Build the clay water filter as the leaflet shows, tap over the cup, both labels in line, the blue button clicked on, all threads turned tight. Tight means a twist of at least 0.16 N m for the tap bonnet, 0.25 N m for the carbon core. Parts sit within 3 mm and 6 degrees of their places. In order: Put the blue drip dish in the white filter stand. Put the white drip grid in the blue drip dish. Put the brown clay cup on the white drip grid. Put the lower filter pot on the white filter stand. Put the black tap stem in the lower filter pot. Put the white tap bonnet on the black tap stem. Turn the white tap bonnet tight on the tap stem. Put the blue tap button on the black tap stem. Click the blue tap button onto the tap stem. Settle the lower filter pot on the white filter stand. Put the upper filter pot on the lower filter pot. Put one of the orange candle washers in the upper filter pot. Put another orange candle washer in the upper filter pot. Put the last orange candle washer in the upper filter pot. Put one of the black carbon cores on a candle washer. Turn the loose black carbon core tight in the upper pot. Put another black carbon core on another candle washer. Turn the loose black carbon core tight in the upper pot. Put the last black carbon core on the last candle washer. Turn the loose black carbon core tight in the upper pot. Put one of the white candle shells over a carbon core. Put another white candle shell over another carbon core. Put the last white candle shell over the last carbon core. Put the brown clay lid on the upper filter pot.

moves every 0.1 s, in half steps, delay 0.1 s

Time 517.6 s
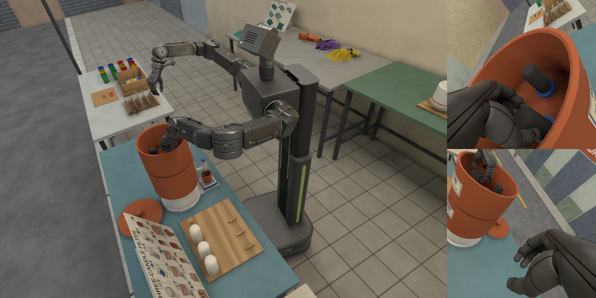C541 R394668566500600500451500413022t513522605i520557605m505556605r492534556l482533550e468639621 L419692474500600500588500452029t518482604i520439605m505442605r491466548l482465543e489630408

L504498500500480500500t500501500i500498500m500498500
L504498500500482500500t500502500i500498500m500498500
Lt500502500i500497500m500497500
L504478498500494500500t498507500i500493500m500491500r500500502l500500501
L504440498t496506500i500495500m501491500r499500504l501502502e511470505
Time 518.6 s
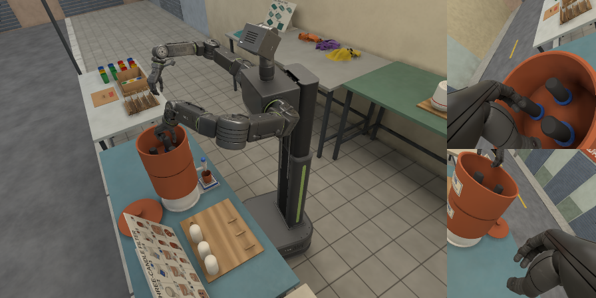C541 R394668567500600500451500413022t513522605i520557605m505556605r492534556l482533550e468639621 L419672470500600500593500464050t513492605i520429606m505429605r492467553l482467548e493622408

L494494369500490500500r500500502e548524450
L504518366500490500500l500500501e552532447
L517530367500490500500r500499501e559536447
L536534371500490500500e570540445
L552534375498490499500e582542445
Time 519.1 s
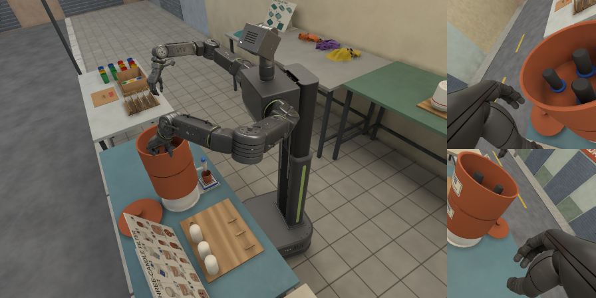C541 R394668566500600500451500413022t513522605i520557605m505556605r492534556l482533550e468639621 L419672443500600501596500470064t513499605i520423606m505423605r492466555l482468550e504626397

L566538383498490499500e588542449
L575548391498492499500e592546454
L573564406500492500500
L562588423500494500500
L546608446
